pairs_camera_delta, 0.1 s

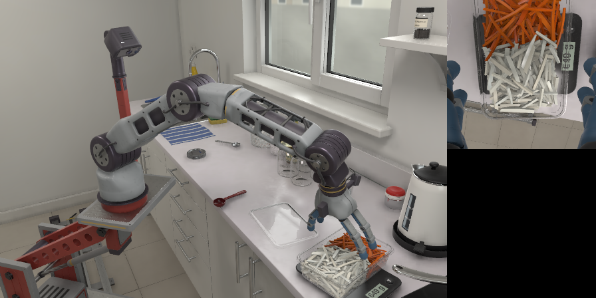R 286 212 976, 26 82 52, 62 27 -73, 126, tips 19 -74 146, 18 74 146, -18 75 146, -18 -74 146. Base. Camera 1638, -5 -92 -39

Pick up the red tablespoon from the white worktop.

position x=+0 y=-1 z=+1 thumb thumb_x=+0 thumb_y=+0 thumb_z=+0 index index_x=+0 index_y=+0 index_z=+0 middle middle_x=+0 middle_y=-2 middle_z=+0 ring ring_x=+0 ring_y=+1 ring_z=+0 | base forward=+0 left=+0 turn_left=+0.0
